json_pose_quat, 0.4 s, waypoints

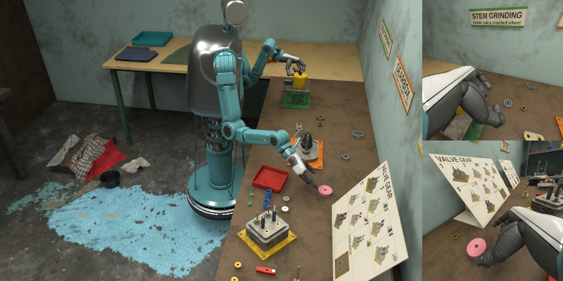R 442 -650 74, 72 -5 -69, -6 -100 0, 56, tips 15 -2 124, 15 96 126, 6 43 74. L 446 7 238, 31 -58 -75, -88 -47 0, 26, tips 16 -18 107, 16 -75 107, 6 -44 74. Base. Camera 136 -1794 1086, -8 81 -58, 100 7 -5
{"right": {"position": [0.442, -0.650, 0.074], "rotation": [0.013, 0.920, -0.028, 0.391], "gripper": 0.056, "thumb": [0.015, -0.002, 0.124], "index": [0.015, 0.096, 0.126], "middle": [0.006, 0.043, 0.074]}, "left": {"position": [0.446, 0.007, 0.238], "rotation": [0.180, 0.802, -0.484, 0.301], "gripper": 0.026, "thumb": [0.016, -0.018, 0.107], "index": [0.016, -0.075, 0.107], "middle": [0.006, -0.044, 0.074]}, "base": [0.000, 0.000, 0.000]}

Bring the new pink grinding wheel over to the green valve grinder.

{"right": {"position": [0.467, -0.652, 0.045], "rotation": [0.014, 0.920, -0.030, 0.390], "gripper": 0.049, "thumb": [0.015, 0.004, 0.124], "index": [0.015, 0.091, 0.125], "middle": [0.006, 0.043, 0.075]}, "left": {"position": [0.446, 0.007, 0.237], "gripper": 0.027, "thumb": [0.016, -0.017, 0.106]}}
